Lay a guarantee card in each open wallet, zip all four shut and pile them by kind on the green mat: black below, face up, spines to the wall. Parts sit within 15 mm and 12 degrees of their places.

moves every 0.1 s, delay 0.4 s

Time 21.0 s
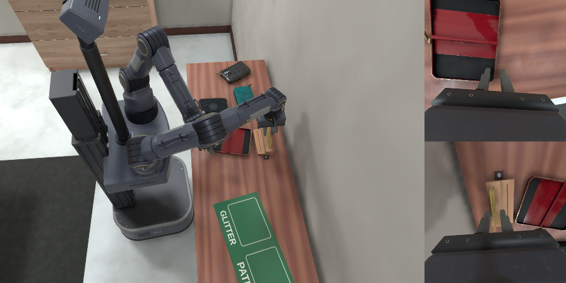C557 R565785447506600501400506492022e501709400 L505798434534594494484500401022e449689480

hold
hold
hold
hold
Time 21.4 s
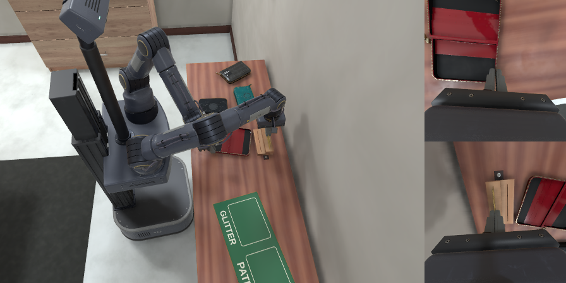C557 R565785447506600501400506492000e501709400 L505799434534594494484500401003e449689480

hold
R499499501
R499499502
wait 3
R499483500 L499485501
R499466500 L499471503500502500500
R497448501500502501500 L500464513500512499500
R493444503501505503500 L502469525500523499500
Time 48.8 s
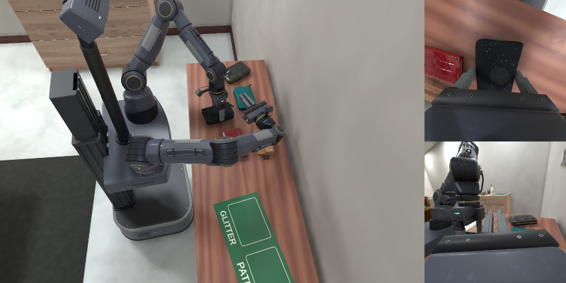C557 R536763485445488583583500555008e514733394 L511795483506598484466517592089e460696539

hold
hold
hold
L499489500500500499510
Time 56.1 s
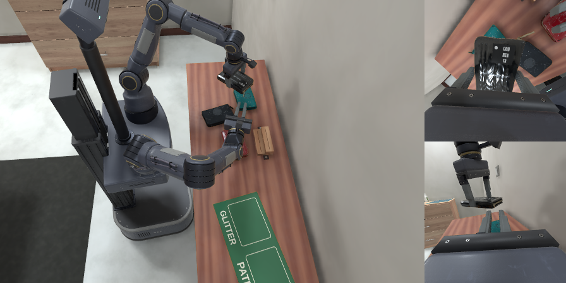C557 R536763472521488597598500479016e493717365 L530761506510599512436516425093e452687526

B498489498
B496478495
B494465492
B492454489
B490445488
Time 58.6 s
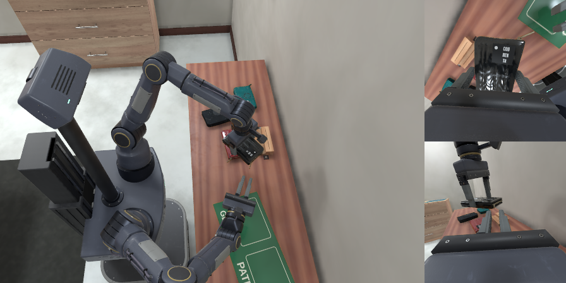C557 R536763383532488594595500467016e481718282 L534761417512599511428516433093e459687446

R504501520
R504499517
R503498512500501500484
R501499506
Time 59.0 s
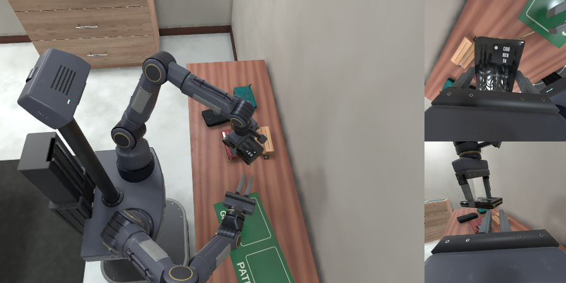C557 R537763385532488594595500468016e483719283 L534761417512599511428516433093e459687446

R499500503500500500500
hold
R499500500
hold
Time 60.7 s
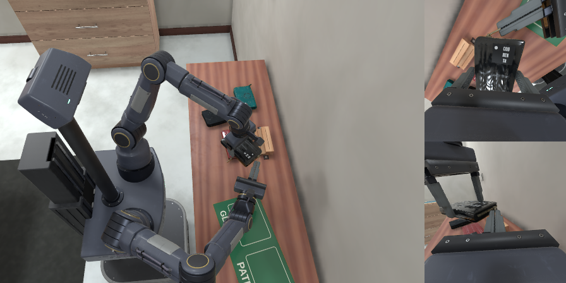C557 R547763400530487595595500470001e493725291 L532761415513599511423516438093e458686446

R479499484499488500500 L492499494500536501500
R478499486499488500500 L492499494500535501500
R477499489500488500500 L492499494500536500500
R478499494500489500500 L492499494500534500500
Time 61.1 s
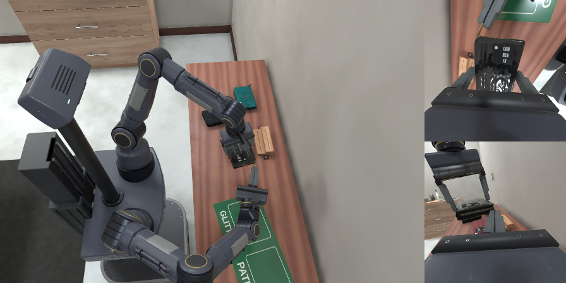C557 R543763393515487598599500485001e492723291 L529761413516599504404517478093e455686450

R489498508500493500500 L492499494500523500500
R500498522 L492499493
R507499530500499499500 L493499494499503501500
R509499531 L493499495
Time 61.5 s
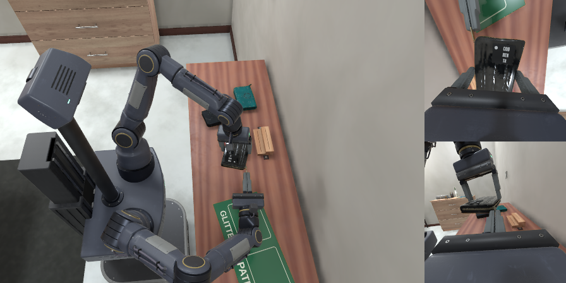C557 R535763388498488599600500502001e490721289 L527761410516599496405516527093e453686454

R509499531500500500500 L493499495
R509499529 L493499495500501500500
R509499522500498500500 L492499494500508500500
R509499510500495500500 L492499494500516500500
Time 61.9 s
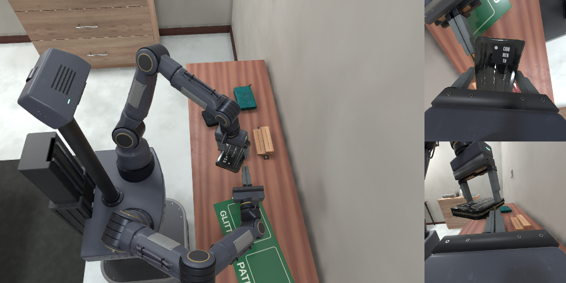C557 R535763396493488599600500507001e493723293 L524761408515599494410516540093e452686455

R507499495500492500500 L492499494500525500500
R505499484500489500500 L493499495500531500500
R501499478500488500500 L492499494500535500500
R499499477500488500500 L492499493500535500500
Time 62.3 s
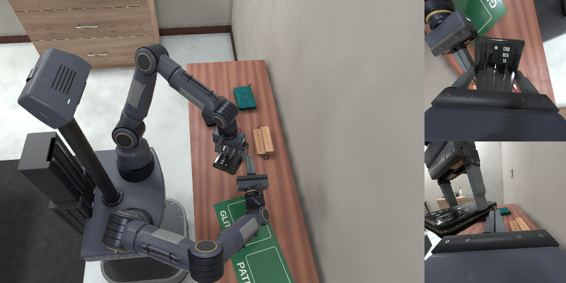C557 R539763407491488599600500509001e499726301 L522761406515599492413516547093e452686455

R495499477500488500500 L493499493500535500500
R493499477500488500500 L493499494500535500500
R490499479500488500500 L493499494500535500500
R488499482501488500500 L493499493500534500500
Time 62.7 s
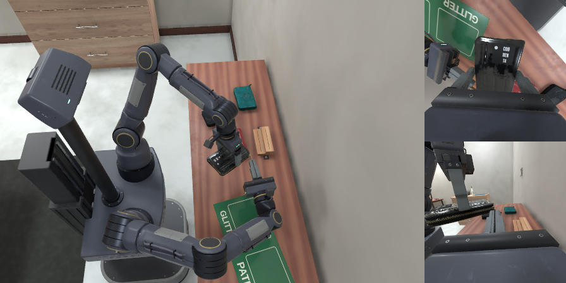C557 R541763400476488596597500524001e501729304 L519761403510599487442516580093e452687458

R489499499501492500500 L493499493500524500500
R490499519 L493499494499512500500
R492499531500499500500 L493499495
R493499530 L494499496
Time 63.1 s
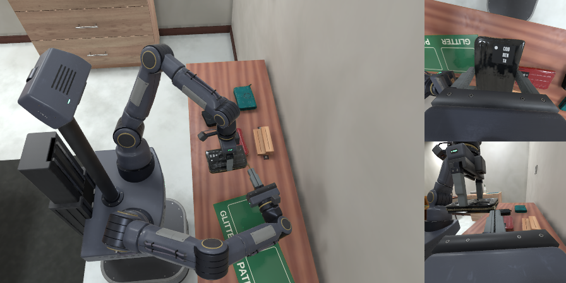C557 R539763391460489591592500540001e502731304 L517761401503599484486516598093e455689460

R495499523 L496499496
R496499515500500500510 L497499497
R497499507500500500508 L498499498
hold
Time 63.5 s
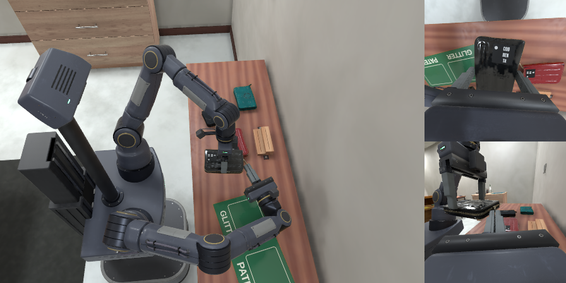C557 R536763398455488589589500545001e504732307 L514761399500599484502516599093e457690460

hold
hold
hold
hold
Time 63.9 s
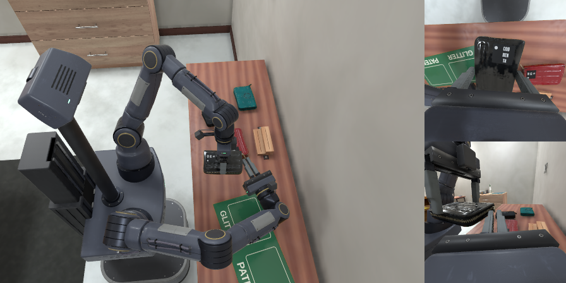C557 R535763403455488589589500545007e505733311 L514761398500599484501516599093e456690460

hold
R501499495
R504499490
R507499484
R508499483 L499502500500499500500
R506500488 L498516500500495500500
L498533499500489500500
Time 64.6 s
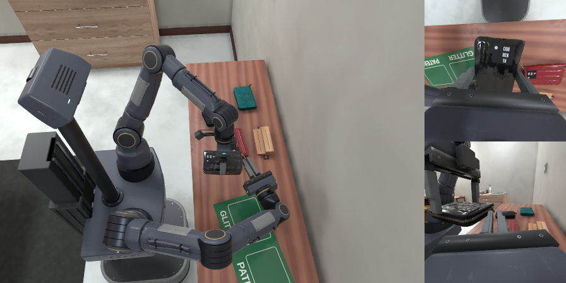C557 R536763402455488589589500545008e505733311 L513761398500599483502517599093e456690460

R499499500 L498551499500484500500
L497561498500482500500
L497561499500487500500
L498554499500493500500
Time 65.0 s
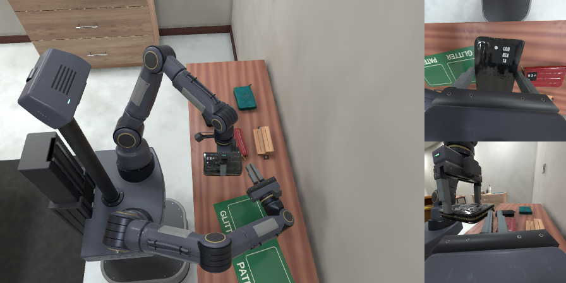C557 R538763397455488589589500545008e505734309 L513763398500599483500517599093e457690460

L499537500
L499520500500499499511
L499507501
hold
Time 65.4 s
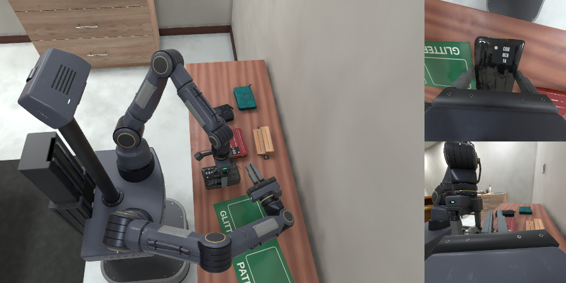C557 R538763397455488589589500545008e505734309 L513789397503599484478516596093e463693458

hold
L499499500
hold
hold
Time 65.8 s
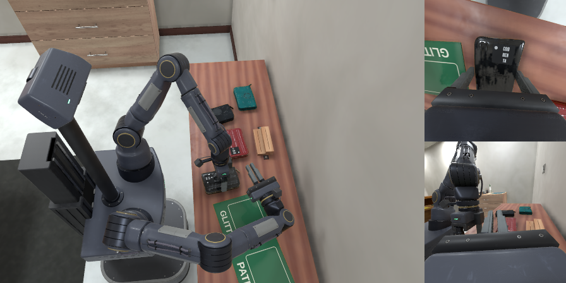C557 R538763397455488589589500545008e505734309 L513798397504599484476517596101e468696457

L499489500500500500506
L500478501500499500500
L502470508501492500500
L505471517501484501500
L509482529501473501500
L512493540502463502500
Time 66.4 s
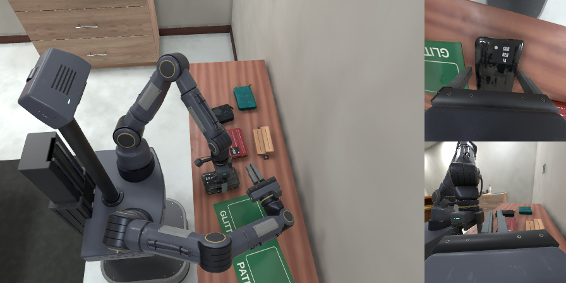C557 R538763397455488589589500545008e505734309 L513796397504599484476517596104e468695457

L513499545502458502500
L514500545502458501500
L514500545501458500500
L514499544501458499500
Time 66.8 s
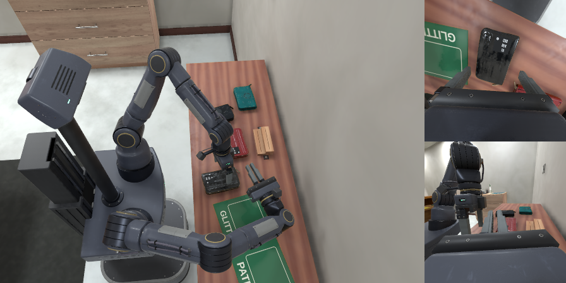C557 R538763397455488589589500545008e505734309 L515786403507599486456515588110e460691459

L514499545500457497500
L513499543500459497500
L511499538500464498500
L509499529500472498500
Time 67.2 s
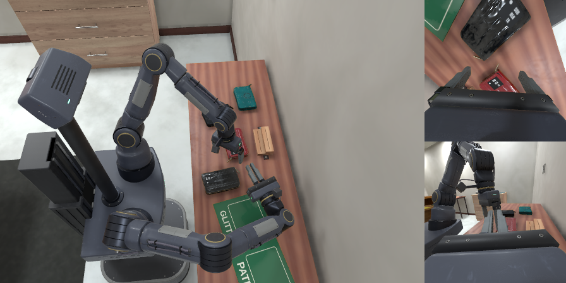C557 R538763397455488589589500545008e505734309 L521786422511599494414512549110e456689460

L504500517500484499500
hold
hold
L499499499
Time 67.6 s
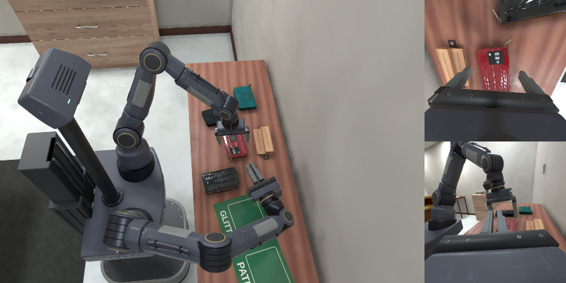C557 R538763397455488589589500545008e505734309 L527786439515599501401515494110e454688460

hold
hold
hold
hold
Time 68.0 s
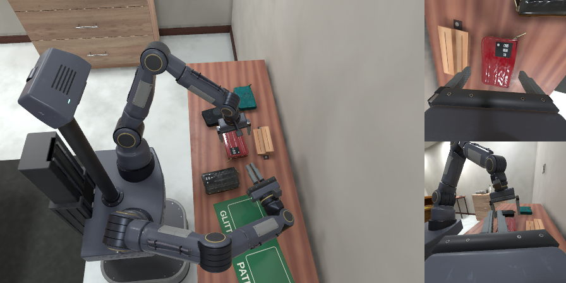C557 R538763397455488589589500545008e505734309 L529786443516599503403516480110e454688460

hold
L499499499
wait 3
L500508502
L500517504500499499500
L499525503
L499526502
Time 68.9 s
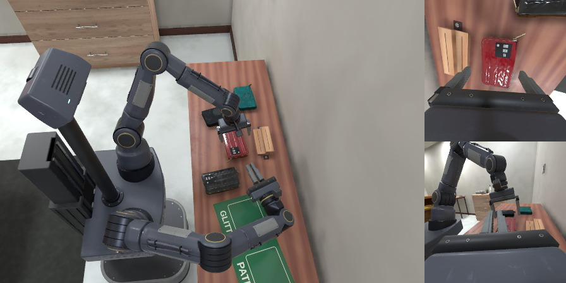C557 R538763397455488589589500545008e505734309 L529786443516599503403516480110e454688460

L499520500
L499511500500500500476
L499505500
L499503500
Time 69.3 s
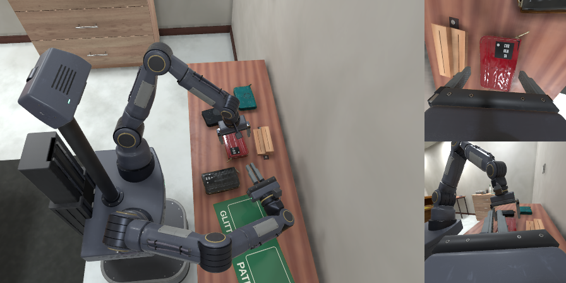C557 R538763397455488589589500545008e505734309 L529792444516599503404517479110e457690460

hold
hold
hold
hold
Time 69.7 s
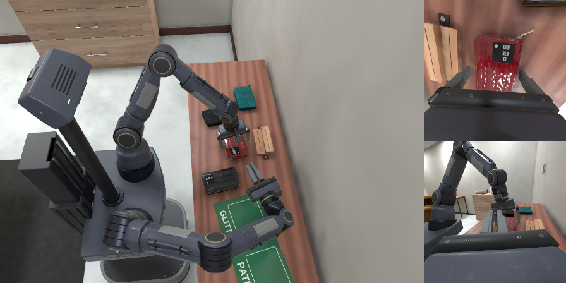C557 R538763397455488589589500545008e505734309 L529798444516599503404517479110e460691460

hold
R498499495500508500508 L499485500500500500504
R497499490500518500500 L500471499500499500500
R496497484500527500500 L501457490500495500500
R496498482500531500500 L503454479501489500500
R497499479500534500500 L506454469501483500500
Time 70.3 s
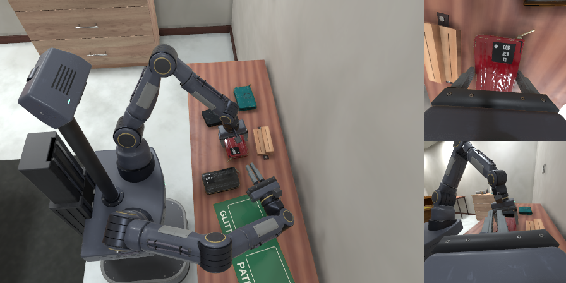C557 R538763397455488589589500545008e505734309 L529798444516599503404517479093e460692460

R497499479500533500500 L508460463500479500500
R496499481500529500500 L509462459499477500500
R496500485500523500500 L508462459500477500500
R497500492500512500500 L506468467500480500500
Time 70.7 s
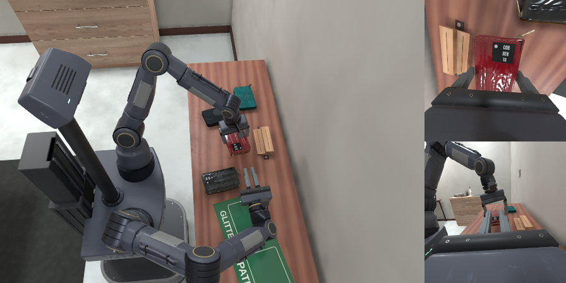C557 R537763392488488598599500512016e495724294 L530783440516599505406517472093e454688458

L505475473500484499500
R499499500500501500500 L502486486500491499500
L500494495
R499499501
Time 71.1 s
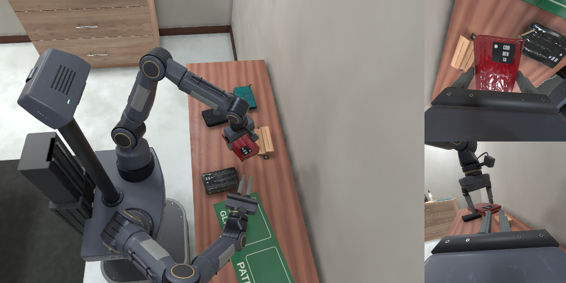C557 R536763384528487595596500472016e482718283 L533767424513599510419516444093e456686449

hold
hold
hold
L499499501
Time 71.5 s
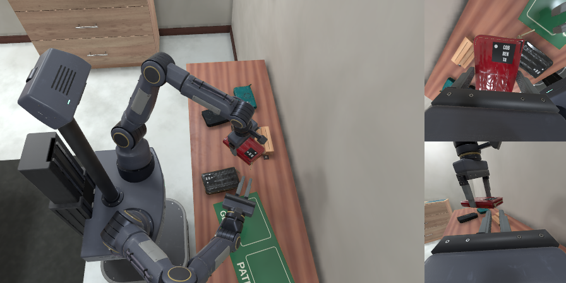C557 R536763383533488594594500467016e481718282 L534761417512599512428517433093e458686444

L499500502
hold
L499499501
hold
hold
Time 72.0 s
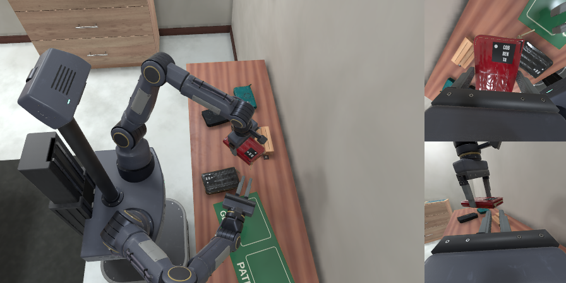C557 R536763383532488594594500467016e481718282 L534761417512599512428517433093e458686444

R501499506
R504500512
R506500518
R506500519
R504498516
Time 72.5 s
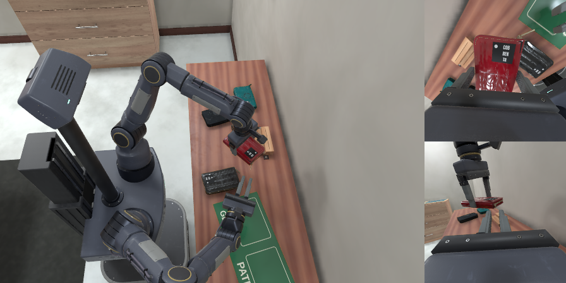C557 R536763383533488594594500467016e481718282 L534761417512599512428517433093e458686444

R502498512499500500484
R501499507
R500500503
hold
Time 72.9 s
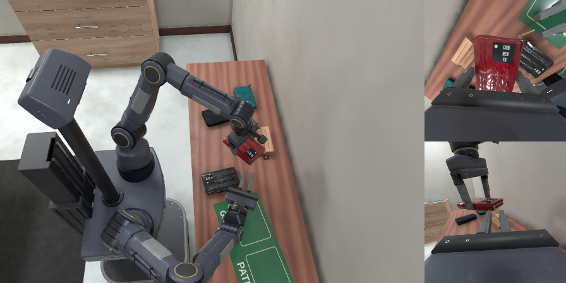C557 R539763389532487594595500467016e485720285 L535761417512599512428517433093e458686444

R499500500
R499500500
hold
hold
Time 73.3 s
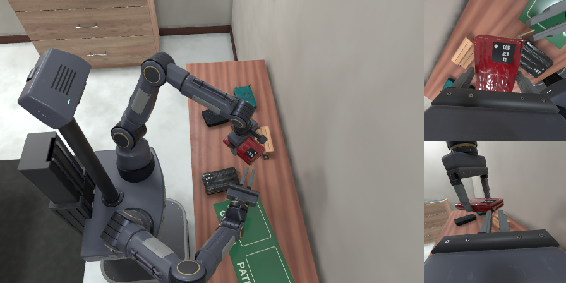C557 R540763392532488594595500467006e487720286 L534761417512599512428517433093e458686444

hold
R504500505 L498499499
R510500511 L496499498
R517500518 L494499496
R519499519500499500500 L493498495500502500500
R515499512500497500500 L493498495500509500500
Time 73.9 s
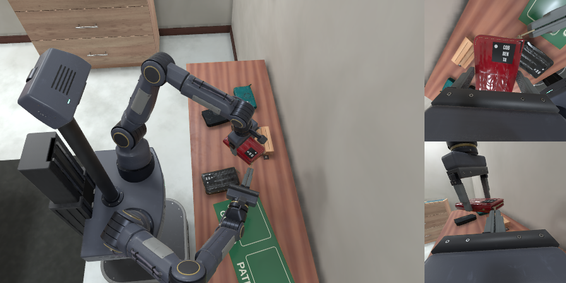C557 R540763392532488594595500467001e487721286 L535761417512599512428517433093e458686444

R508499501500495500500 L493498494499517500500
R498499490500492500500 L493499495500526500500
R490499482500489500500 L493499496500532500500
R483499480500488500500 L493498494500536500500
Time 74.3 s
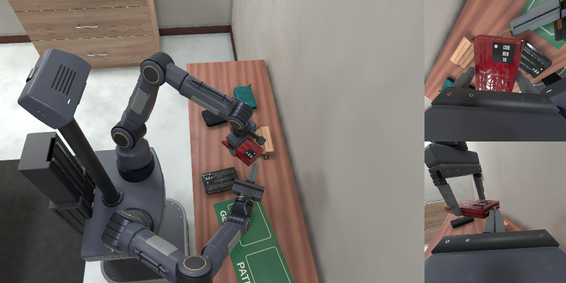C557 R546763398532488594595500468001e492724291 L533761416513598512428517433093e457686444

R480499481500488500500 L493499494500536500500
R479499483500488500500 L493499494500535500500
R478499486500488500500 L493499494499535500500
R477499489500488500500 L493499494499535500500
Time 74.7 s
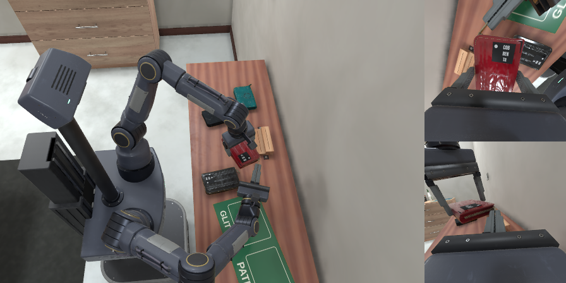C557 R547763396521488597598500479001e492723291 L531761414516599507410517460093e455685447

R478499495500488500500 L493499494499534500500
R488499509 L493498494499522500500
R500499523501497500500 L493498493499510500500
R507499531 L494498494
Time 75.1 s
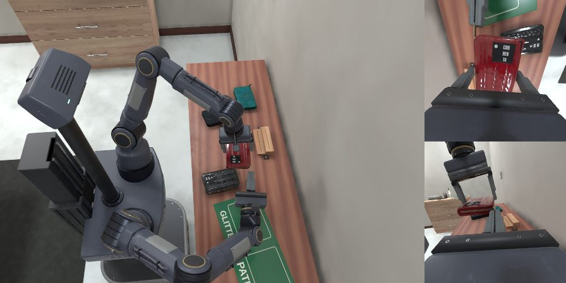C557 R539763389504488599600500496001e490721290 L528761411517599499402517508093e453685451

R509499532 L494499494
R509499531 L494499495
R509499529500500500500 L493498494499501499500
R509499521500497500500 L493498494499508500500
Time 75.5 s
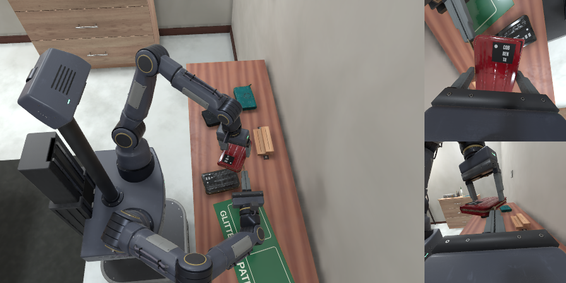C557 R534763391493488599600500507001e492722292 L526761409515599494410517539093e452686454

R509500510500495500500 L493499493500516500500
R508500496500492500500 L493499494500525500500
R504500484500490500500 L493499495500531499500
R501499479500488500500 L493498493500534499500
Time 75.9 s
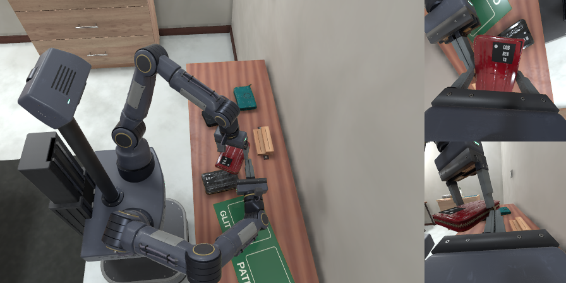C557 R538763404492488599600500508001e498725299 L524761407515599493410517540093e451685454

R499500476500488500500 L493498492500536500500
R496500476500488500500 L493498493500536500500
R493500477500488500500 L493499493499535499500
R490499478500488500500 L493498493499536499500
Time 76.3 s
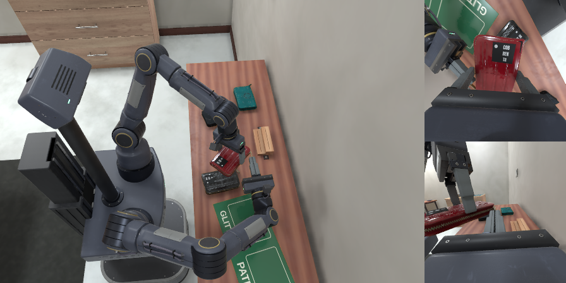C557 R542763405484488598599500516001e501728304 L522761405513599489423517562093e451686455

R488499482500489500500 L493498493499533499500
R489500500500492500500 L493498493499523500500
R490500519 L493499493499511499500
R491499531 L494499494499504499500
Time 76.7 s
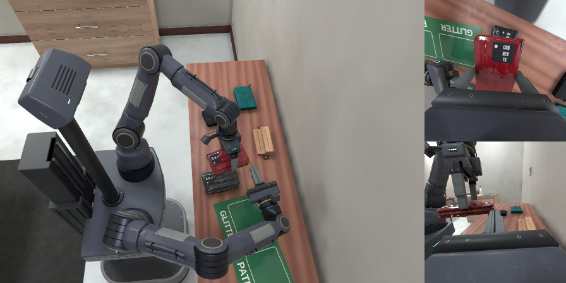C557 R541763395467488594594500533001e503731304 L519761402506599485462516591093e454688458

R493499530500500500500 L494498495
R495499523 L496498496
R496500515500500500510 L497499497
R498500507500500500508
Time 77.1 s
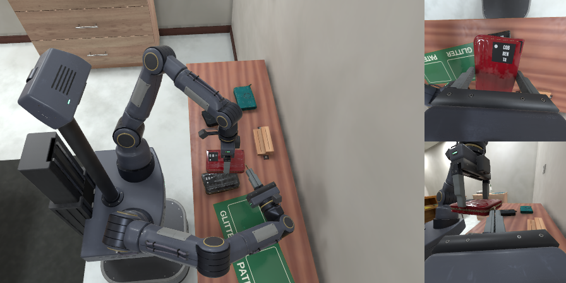C557 R537763393455488588589500546001e504732306 L516761399499599483500517599093e457689458

hold
hold
hold
hold
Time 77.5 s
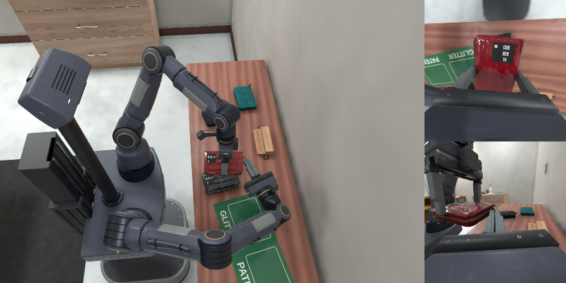C557 R536763402455488588589500546001e505733311 L515761397499599483501517599093e457689458

hold
hold
hold
R498499500
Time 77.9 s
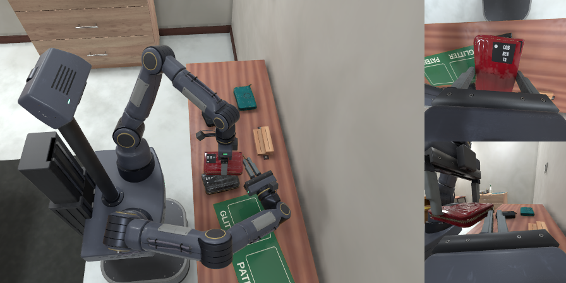C557 R536763403455488588589500546008e506733311 L515761397500598483501517598093e456689458

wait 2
R500498495
R503498489
R507499484
R509500483 L499501500500499500500
R506500488 L498512500500496500500
L497526500500492500500
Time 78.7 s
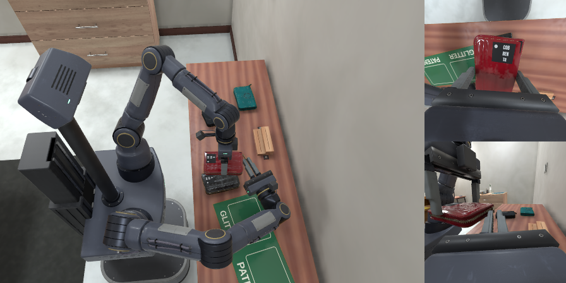C557 R536763402455488588589500546008e505733311 L515761397500598482502518598093e456689458

L496542500500488500500
L497550500500485500500
L497550500500487500500
L497544500500490500500
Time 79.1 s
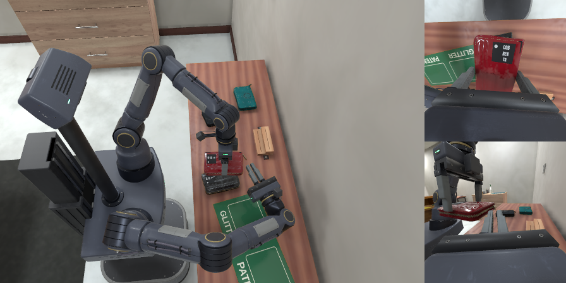C557 R539763396455488588589500546008e505734309 L515763397501598482499518598093e456689458

L498530500
L499517500500498500511
L499506501
hold
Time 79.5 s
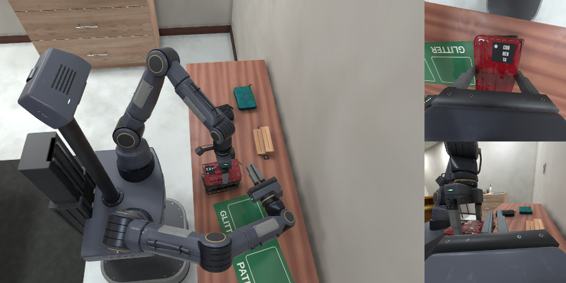C557 R539763396455488588589500546008e505734309 L514782397503598483481517597093e461691457

hold
hold
hold
hold
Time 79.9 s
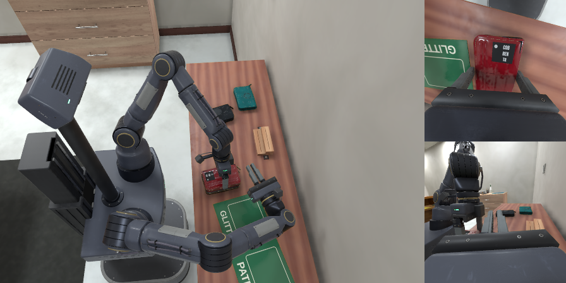C557 R539763396455488588589500546008e505734309 L514791397504598483476517596093e465693456

hold
L499489500500500499506
L499478502500499500500
L501469509500496501500
L504469521501492502500
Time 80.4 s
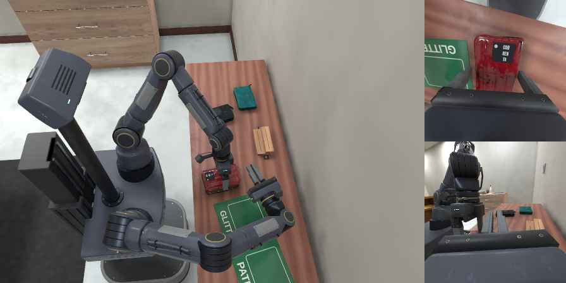C557 R539763396455488588589500546008e505734309 L514791397504598483476517596104e465693456

R499499500 L509480539501486504500
L513491557502479506500
L515499566502476507500
L515500565502476507500
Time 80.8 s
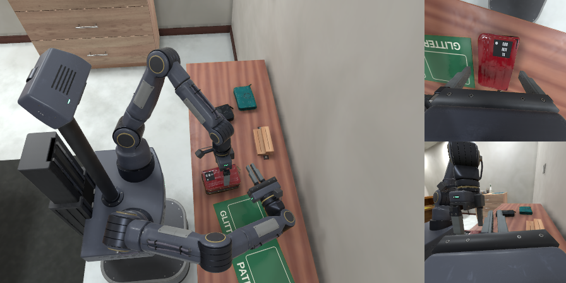C557 R539763396455488588589500546008e505734309 L514782400504599483473517595110e461691457

L515500566503475507500
L515500567503474507500
L515500566503475507500
L515500565503476507500
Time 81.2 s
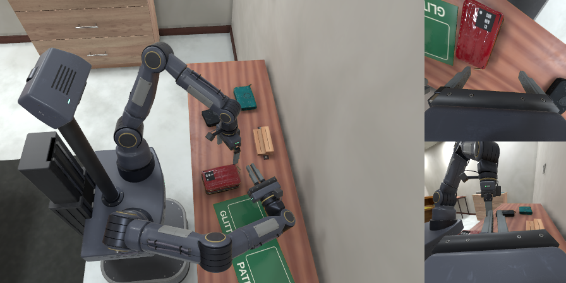C557 R539763396455488588589500546008e505734309 L520778422500599486446512583110e455690462

L515500566504475506500
L515499566505475505500
L515499566506475505500
L515499566506476506500
